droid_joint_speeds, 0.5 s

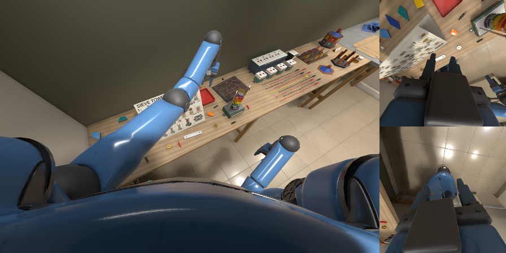R joints 40 -5 119 0 -113 0, 317 -418 97, 0 0 -100, -65 -76 0, 69. L joints -25 66 43 0 -108 9, 676 -70 321, 0 0 -100, -29 -96 0, 35. Torso joints 772. Base. Camera 97 -2 839, 48 3 -88, 5 -100 0

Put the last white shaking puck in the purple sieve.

[0.01, 0.01, -0.02, 0.00, 0.01, -0.01, 0.27, -0.01, 0.03, -0.07, 0.00, 0.03, 0.01, 0.63, 0.000, -0.001, 0.002, 0.002]
